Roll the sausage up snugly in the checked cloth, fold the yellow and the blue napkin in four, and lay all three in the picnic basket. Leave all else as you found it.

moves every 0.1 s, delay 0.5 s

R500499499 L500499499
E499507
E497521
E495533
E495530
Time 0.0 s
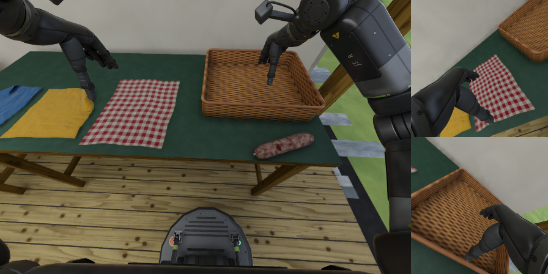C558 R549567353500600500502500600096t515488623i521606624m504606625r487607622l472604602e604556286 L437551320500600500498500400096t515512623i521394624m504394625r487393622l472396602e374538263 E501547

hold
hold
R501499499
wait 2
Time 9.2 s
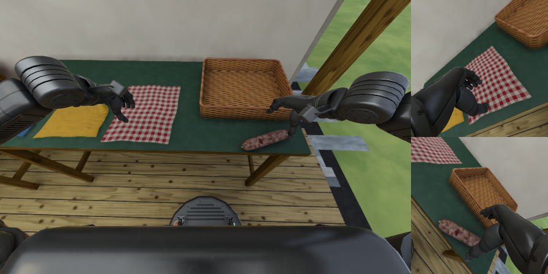C559 R562594317500600500468500595096t515488623i521606624m504606625r487607622l472604602e635554249 L431595326500600500500500400048t515484624i521422625m504421625r488422622l473420609e368563258 E500554

Li500498500
Lt500505501m500499500
L500499501
hold
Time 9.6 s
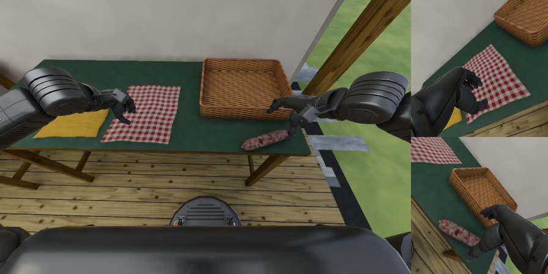C559 R562594317500600500468500595096t515488623i521606624m504606625r487607622l472604602e635554248 L431596326500600500500500400039t515479624i521426625m504424625r488423622l473421609e367563257 E500554

hold
L500499500
hold
hold
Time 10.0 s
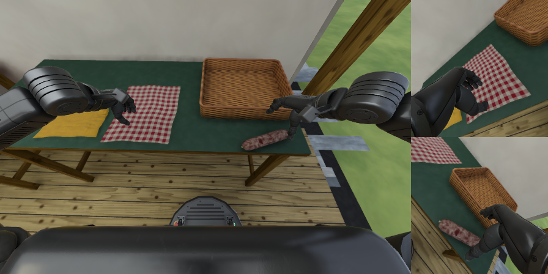C559 R562594317500600500468500595096t515488623i521606624m504606625r487607622l472604602e635554249 L431596326500600500500500400043t515482624i521424625m504424625r488423622l473421609e367563257 E500554

R501509501t500505501i500495501m500494500r500494500l500496502
R501519503t500511501i500489501m500489500r500489500l500492504
R501530505t500508501i500491501m500488500r500488500l500492504
R501536506t500506500m500495500r500495500
R502540506t500501500m500501500r500496500l501497502
R502540506t500511501i500494500m500498500r500498500
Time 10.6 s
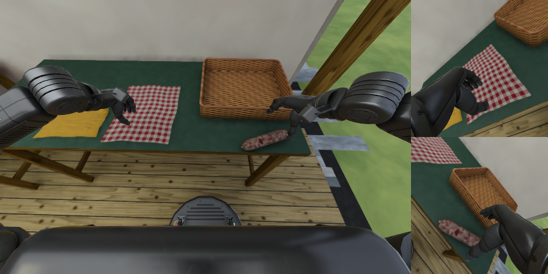C559 R562595317500600500468500595096t515489623i521604625m504605625r487605622l472603603e635554248 L431595326500600500500500400043t515482625i521424625m504424625r488423622l473421609e367563257 E500554

R501535504t500503500i500499500l500501500
R501529502500500500500t500506500i500498500m500498500l499500500
R500525501t500516500i500492501m500495500l500501500
R500523500t500498500i500499500m500499500
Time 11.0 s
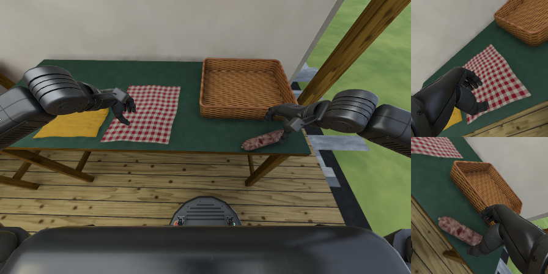C559 R563609319500600500468500595082t515498624i521595626m504596625r488595622l472596607e634557249 L431595326500600500500500400043t515482625i521424625m504424625r488423622l473421609e367563257 E500554

R500518500
R500513500t500489499
R500506500
hold
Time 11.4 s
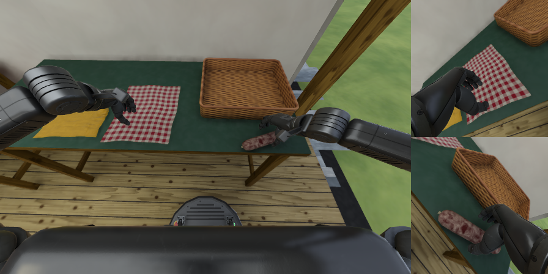C559 R563622320500600500468500595069t515508625i521591626m504593625r488593622l472595607e634561250 L431595326500600500500500400043t515482625i521424625m504424625r488423622l473421609e367563257 E500554

R500499500
hold
hold
Rt500507500i500496500m500494500r500495500l500494501
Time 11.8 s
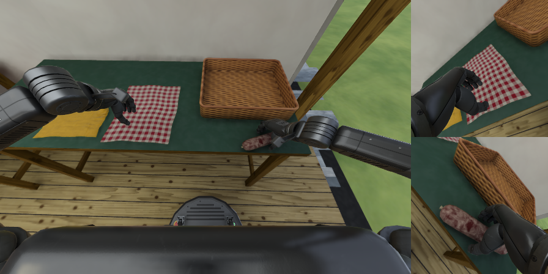C559 R563628321500600500468500595075t515502624i521592626m504592625r488593622l473593608e633563251 L431595326500600500500500400043t515482625i521424625m504424625r488423622l473421609e367563257 E500554

Rt500512500i500490500m500489500r500489500l500489501
Rt500513500i500490500m500488500r500488500l499487501
Rt500512500i500490500m500488500r500488500l499492499
Rt500510500i500489500m500488500r500488500l499491499
Rt500509500i500488500m500488500r500488500l500490500
Rt500499500i500498500m500500499r500499500l500496500
Rt500508499i500499499m500500499r500499500
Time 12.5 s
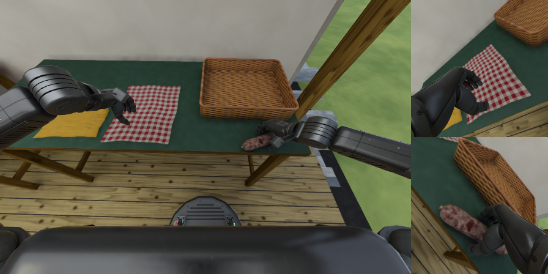C559 R563628321500600500468500595061t515509624i521585626m504584625r488585622l473584610e633563251 L431595326500600500500500400043t515482625i521424625m504424625r488423622l473421609e367563257 E500554

Rt500518497i500496499m500500499r500498499
Rt501522495i500492498m500496499r500497499
Ri500491498m500495498
Rt500521495i500487497m500491498l500497500
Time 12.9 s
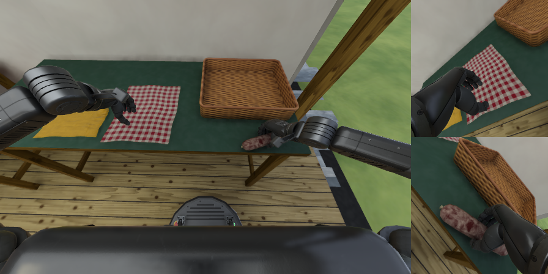C559 R563628321500600500468500595043t516515625i521574626m504573626r487573622l472572609e633563251 L431595326500600500500500400043t515482625i521424625m504424625r488423622l473421609e367563257 E500554

hold
hold
R500491500i499488498
R500483500
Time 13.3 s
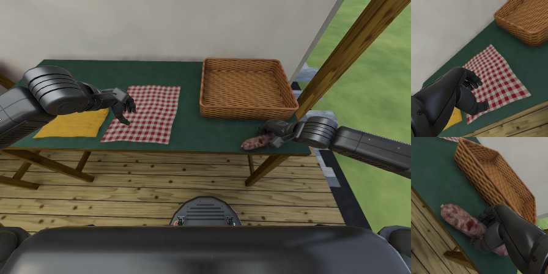C559 R563628321500600500468500595041t516519624i521575625m504575625r487575622l472573609e633563251 L431595326500600500500500400043t515482625i521424625m504424625r488423622l473421609e367563257 E500554

R500473500
R500467499
R500464500
R499466500
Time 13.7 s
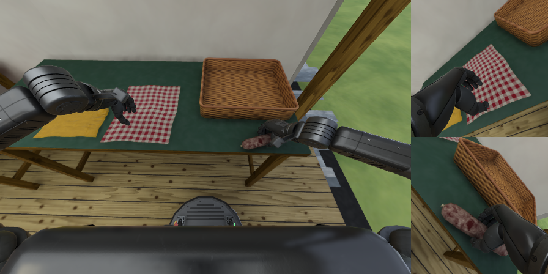C559 R563627320500600500468500595040t516520624i521574625m504574625r487574622l472570609e633563251 L431595326500600500500500400043t515482625i521424625m504424625r488423622l473421609e367563257 E500554

R500473500
R500480500t499520495r501497500
R500489499
hold
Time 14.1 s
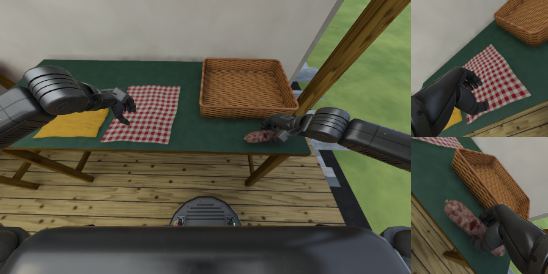C559 R563614321500600500468500595038t516520624i521573625m504574625r487574621l472570609e634560250 L431595326500600500500500400043t515482625i521424625m504424625r488423622l473421609e367563257 E500554

hold
hold
hold
R500485500
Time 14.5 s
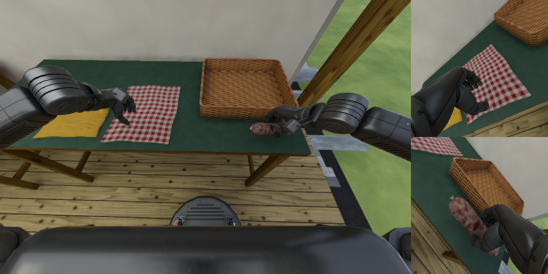C559 R563608320500600500468500595038t515520624i521573625m504574625r488574622l472570609e634558249 L431595326500600500500500400043t515482625i521424625m504424625r488423622l473421609e367563257 E500554

R497472502
R483466509500502500500e493495526
R468471516500504500500e483502547
R455482523500506499500e474507562
R450491526500507500500
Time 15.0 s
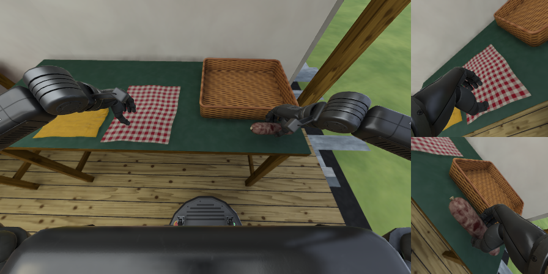C559 R563608320500600500468500595038t515520624i521573625m504574625r488574622l472570609e634558249 L431595326500600500500500400043t515482625i521424625m504424625r488423622l473421609e367563257 E500554

R447498527500508500500
R448498527500508500500
R448498526501508500500
R449498525501507500500
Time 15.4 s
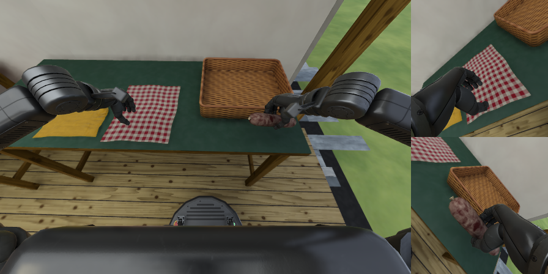C559 R555596325500600500471500596038t515520624i521573625m504574625r488574622l472570609e629558265 L431595326500600501500501400043t515482625i521424625m504424625r488423622l473421609e367563257 E500554

R449498525501507500500e447499540
R448497526501507500500e445497536
R449498526501508500500e443495531
R451498524500507500500
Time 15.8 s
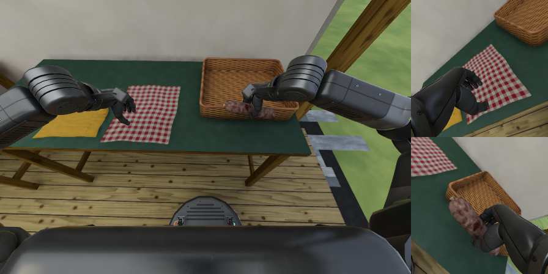C559 R535595336500600499482501598038t515520624i521573625m504574625r488574622l472570609e611562288 L431595326500600500500500400043t515482625i521424625m504424625r488423622l473421609e368563257 E500554

R460498519501506500500
R473497513501504500500
R487498506
R497497502
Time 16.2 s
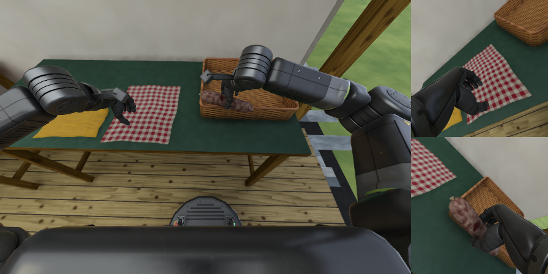C559 R514595346500600500492500600038t515520624i521573625m504574625r488574622l472570609e589561303 L431595326500600500500500400043t515482625i521424625m504424625r488423622l473421609e368563257 E500554

Rt498520496m501492498r500496499
hold
R501498499
Rt500520495i500491498r500497499
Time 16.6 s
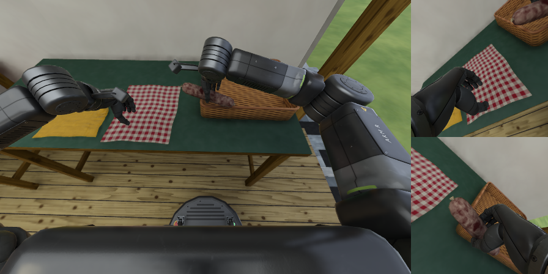C559 R500595354501600499500501600038t515520624i521573625m504574625r488574622l472570609e575560308 L432595326500600500500500400043t515482625i521424625m504424625r488423622l473421609e368563257 E500554

hold
R502498498
hold
hold
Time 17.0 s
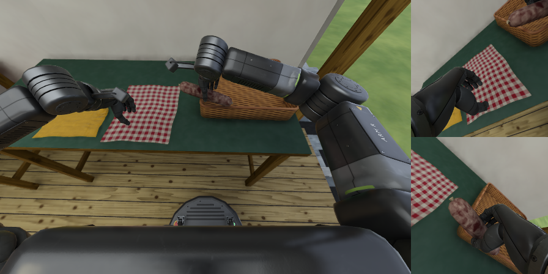C559 R499595354500600500500500600038t514520624i521572625m504573625r488573622l472570609e575560308 L432595326500600500500500400043t515482625i521424625m504424625r488423622l473421609e368563257 E500554

R501498499
hold
hold
B500502500
B501508499
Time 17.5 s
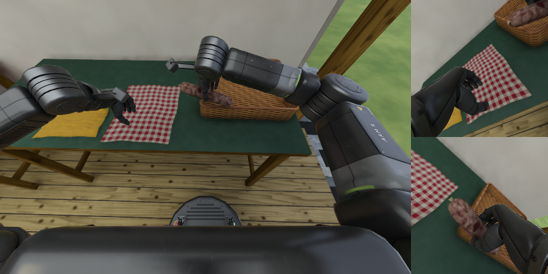C559 R499595354500600500500500600038t514520624i521572625m504573625r488574621l472570609e575560308 L432595326500600500500500400043t515482625i521424625m504424625r488423622l473421609e368563257 E500554

B502517499
B503527498
B504535498
B505543497
B506548497
Rt501521495i500491499 B506553497
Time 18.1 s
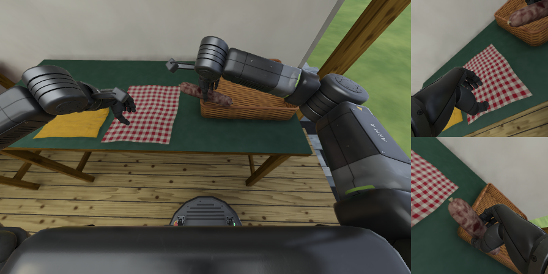C559 R499595354500600500500500600038t514520624i521572625m504573625r488574621l472570609e574560308 L431595326500600500500500400043t515482625i521424625m504424625r488423622l473421609e366563257 E500554

B507557497
B507559496
B507559496
B507558496
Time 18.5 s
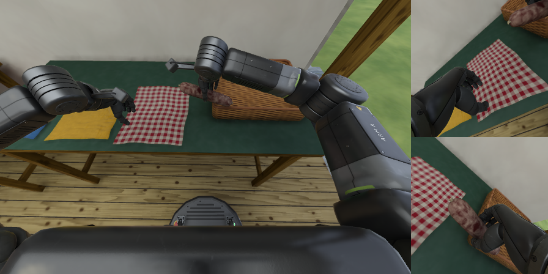C559 R499595354500600500499500600038t514520624i521572625m504573625r488574621l472570609e575560308 L431595326500600500500500400043t515482625i521424625m504424625r488423622l473421609e368563257 E500554

B506556497
B506553497
B505548497
B505542497
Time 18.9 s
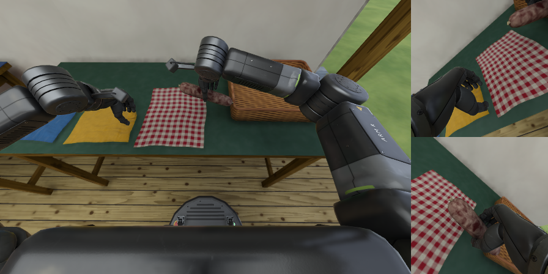C559 R499595354500600500499500600038t515520624i521573626m504574626r488574621l472570609e575560308 L432595326500600500500500400043t515482625i521424625m504424625r488423622l473421609e368563256 E500554

B504534498
B503526498
B502517499
B501508499
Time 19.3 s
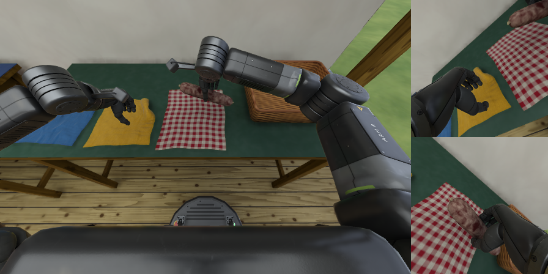C559 R500595354500600500500500600038t515520624i521573626m504574626r488574621l472570609e576560308 L432595326500600500500500400043t515482625i521424625m504424625r488423622l473421609e369563257 E500554

hold
hold
hold
hold
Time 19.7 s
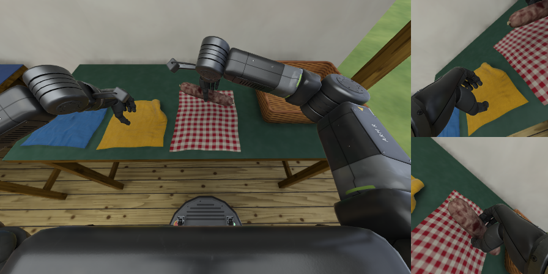C559 R500595354501600500500500600038t515520624i521573626m504574626r488574621l472570609e577560307 L433595326500600500500500400043t515482625i521424625m504424625r488423622l473421609e369563257 E500554

hold
hold
hold
hold
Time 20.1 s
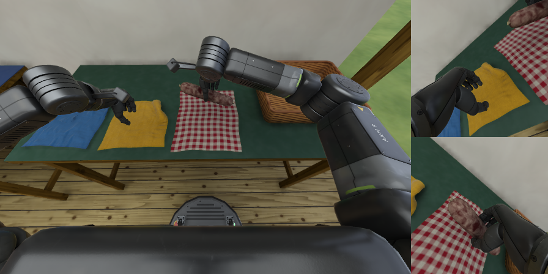C559 R500595354500600500500500600038t515520624i521573626m504574626r488574621l472570609e575560308 L432595326500600500500500400043t515482625i521424625m504424625r488423622l473421609e368563257 E500554

R502508499
R501520499
R502532499
R503538500
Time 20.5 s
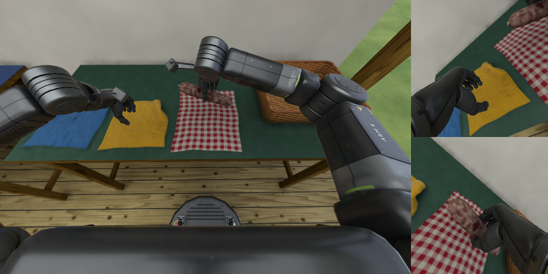C559 R499595354500600500500500600038t515520624i521573626m504574626r488574621l472570609e575560308 L432595326500600500500500400043t515482625i521424625m504424625r488423622l473421609e368563257 E500554

R503542500
R502542500e501520495
R502533500t502520495i500491498r500498500e501515496
R502523500e500510497
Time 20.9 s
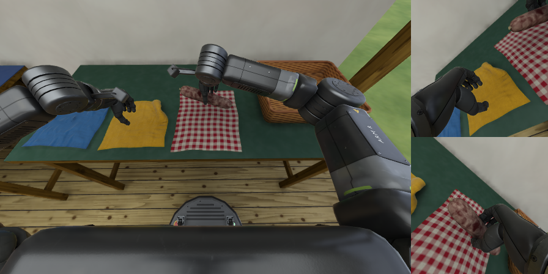C559 R500603354500600500499500600038t515520624i521573626m504574626r488574621l472570609e576565307 L432595326500600500500500400043t515482625i521424625m504424625r488423622l473421609e368563257 E500554

R501516499e500508497
R501514499e499507498
R501511499e499506498
R501508499e500505498
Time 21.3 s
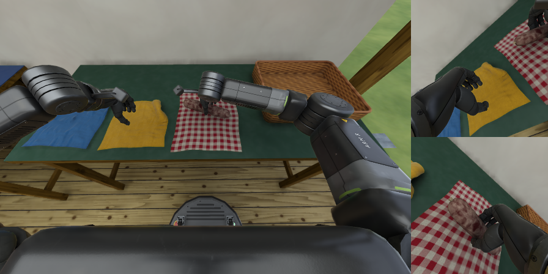C559 R500619354500600500499500600038t515520624i521573626m504574626r488574621l472570609e576573305 L432595326500600500500500400043t515482625i521424625m504424625r488423622l473421609e368563257 E500554

R500504499e500503499
Rt499520495i500490498e501501500
R501499499500501502500
hold
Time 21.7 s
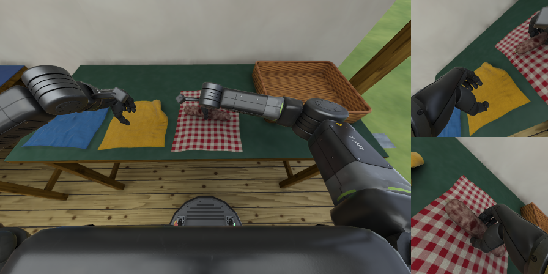C559 R500626355501600500500500600038t517520624i521573626m504573625r487573621l472570609e576576304 L432595326500600500500500400043t515482625i521424625m504424625r488423622l473421609e368563257 E500554

hold
R501499499501500500500t499510498i500495499m500496499r500499500
Rt501500500i499500500m500499500r500499500
R501498499t500499500i500501500m500501500r500501500l500501500
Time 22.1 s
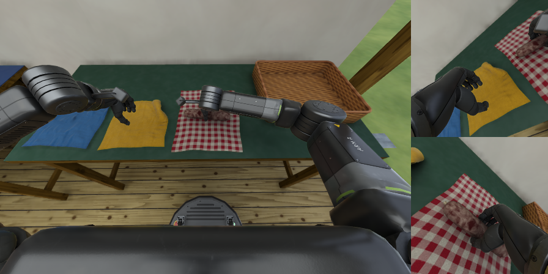C559 R500627354500600500500500600038t516520624i521573626m504573625r487574621l472570609e576576304 L432595326500600500500500400043t515482625i521424625m504424625r488423622l473421609e368563257 E500554

Rt500499500i500502500m500502500r500502500l500502500
Rt500499500i500502500m500502500r500503500l500503500
Rt500499500i500503500m500503500r500503500l500504500
Rt499493500i500509500m500509500r500508500l500513500
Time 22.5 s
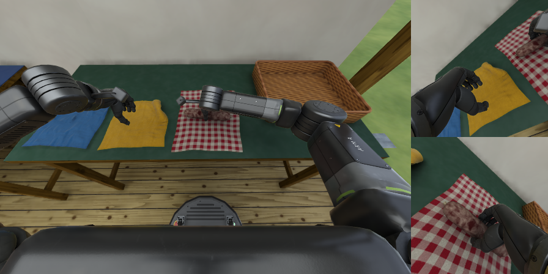C559 R500627354500600500500500600040t516519624i521574626m504573625r487574622l472570609e576576304 L432595326500600500500500400043t515482625i521424625m504424625r488423622l473421609e368563257 E500554

Rt499488500i500514499m500515500r500511500l500517500
Rt499491500i500509499m500510500
Ri500503500m500504500r500505500
Ri500499500m500499500
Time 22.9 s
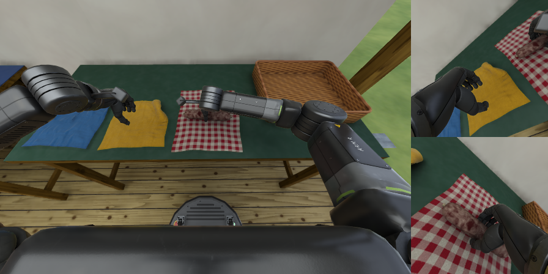C559 R500627354500600500500500600046t516516624i521577626m504576625r487577622l472573609e576576304 L432595326500600500500500400043t515482625i521424625m504424625r488423622l473421609e368563257 E500554

Rl501500500
L501498499
hold
R501498499
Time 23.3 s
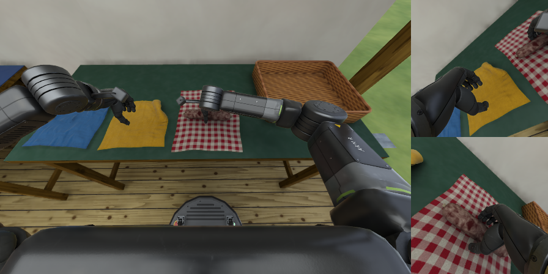C559 R500627355500600501500499600068t515506624i521588625m504589625r487587622l472590609e576576304 L432595326500600500500500400043t515482625i521424625m504424625r488423622l473421609e368563257 E500554

L501498499
R501492499 L505501498
R501482499 L514506496
R503471496 L525513493
R507464492 L535518491
R515468483 L539520490
R525482472e528491493 L537518490
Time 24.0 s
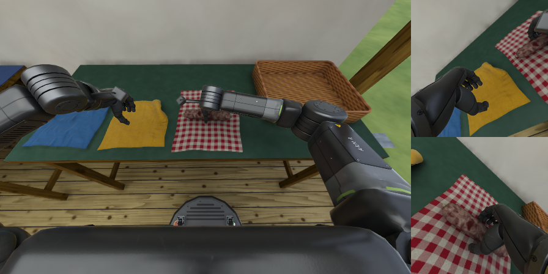C559 R500626354500600500500500600067t515506624i521587625m504588625r487588622l473590609e576576304 L432595326500600500500500400043t515482625i521424625m504424625r488423622l473421609e368563257 E500554

R531496463e535497487 L533516491
R534502460 L530515492
R533504460 L529514492
R533505461 L528514493
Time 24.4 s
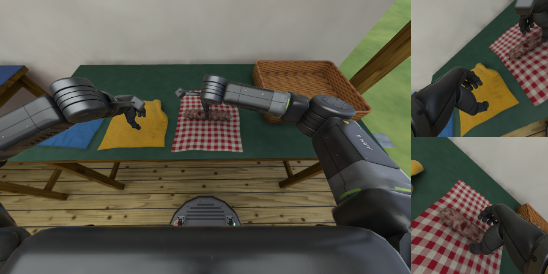C559 R503614351500600501500499600067t515506624i521587625m504588625r487588622l473590609e580571304 L444602323500600500500500400043t515482625i521424625m504424625r488423622l473421609e373570266 E500554

R533504461 L529514493
R533504460 L529515493
R529504465e530498477 L525513493e522513516
R522503473 L519509494
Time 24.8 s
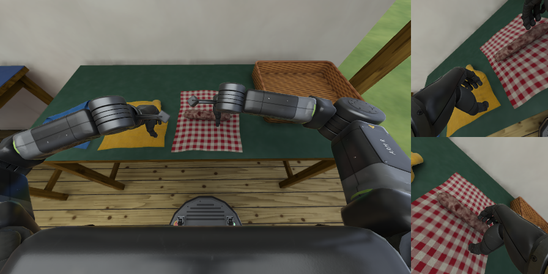C559 R515614337500600501500499600067t515506624i521587625m504588625r487588622l473590609e594571298 L456609320500600500500500400043t515482625i521424625m504424625r488423622l473421609e381578274 E500554

R513501483 L511504496
R506500492499500500500 L505502498
hold
hold
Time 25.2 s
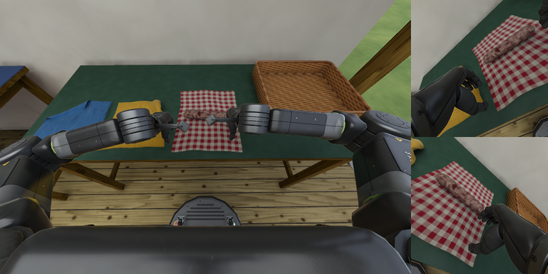C559 R528616322500600501500499600067t515506624i521587625m504588625r487588622l473590609e607572289 L467615318500600500500500400043t515482625i521424625m504424625r488423622l473421609e390585281 E500554

hold
hold
hold
R499499500 L500499499
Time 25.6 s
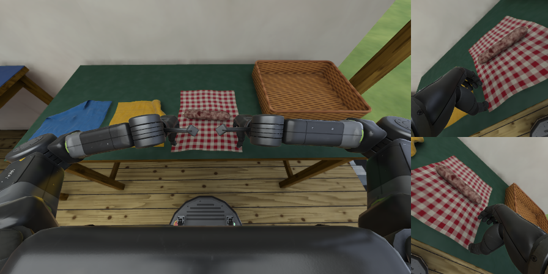C559 R531616318499600500500500600067t515506624i521587625m504588625r487588622l473590609e611572286 L470616317500600500500500400043t515482625i521424625m504424625r488423622l473421609e393586283 E500554

hold
hold
R500499499
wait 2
R501508499t500506500i500494500m500494500r500495500l500495500 L501507499
